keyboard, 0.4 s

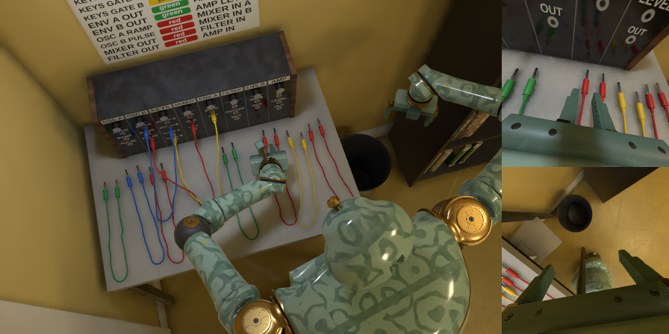R 403 1302 654, 1 100 0, 97 -1 -24, 110. L -29 1380 594, -10 65 76, 99 -2 14, 23. Base. Camera 2227, -5 93 36, 100 6 0

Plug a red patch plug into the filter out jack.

L> a3 f23 w27
